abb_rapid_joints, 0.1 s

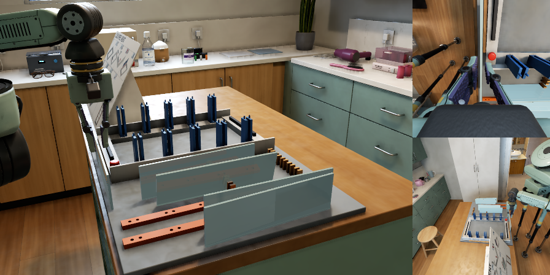R joints -101 107 58 141 55 95 63, 460 101 107, 0 0 -100, 94 -33 0, 15. Torso joints 618. Base. Camera 149 -623 405, 60 71 -37, 75 -66 -3
MoveAbsJ [-100.6,106.7,58.4,140.6,55.1,95.5,63.0], vmax, fine, tool0;
g_MoveTo 15.2;
Set_torso [618.2];
Set_base [0.0,0.0,0.0];

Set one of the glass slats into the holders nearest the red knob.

MoveAbsJ [-100.6,105.5,61.1,142.4,57.8,94.1,62.5], vmax, fine, tool0;
Set_base [-0.2,-0.2,0.0];
